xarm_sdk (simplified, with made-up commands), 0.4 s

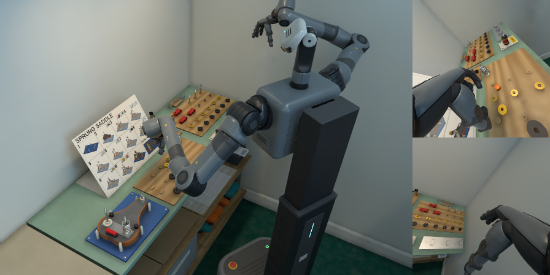R 551 -253 501, 0 0 -100, 100 0 0, 96, tips 17 -13 122, 29 106 123, 6 107 125, -18 107 121. L 486 327 110, 0 -1 -100, -73 68 0, 27, tips 17 -16 108, 27 -76 109, 6 -44 74, -13 -40 67. Base. Camera -789 953 1287, 65 -44 -62, -54 -84 3
right.set_servo_cartesian([550.7, -253.4, 500.6, 180.0, 0.0, 89.9])
right.set_gripper_position(850)
right.move_thumb(16.8, -12.7, 121.9)
right.move_index(29.1, 106.0, 123.5)
right.move_middle(5.6, 107.0, 124.6)
right.move_ring(-18.0, 106.8, 121.1)
left.set_servo_cartesian([486.2, 326.9, 109.5, -180.0, -0.4, -132.9])
left.set_gripper_position(240)
left.move_thumb(17.1, -16.5, 107.8)
left.move_index(26.7, -76.3, 109.1)
left.move_middle(5.6, -43.9, 74.4)
left.move_ring(-13.1, -40.4, 66.5)
base.move(0.0, 0.0, 0.0)

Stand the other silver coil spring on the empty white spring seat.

right.set_servo_cartesian([550.6, -253.4, 500.7, 180.0, 0.0, 89.9])
left.set_servo_cartesian([554.6, 255.6, 95.1, -179.8, -0.2, -133.9])
left.set_gripper_position(242)
left.move_thumb(17.1, -16.3, 107.8)
left.move_index(26.2, -76.4, 109.0)
left.move_middle(5.6, -43.4, 74.2)
left.move_ring(-13.1, -40.4, 66.7)
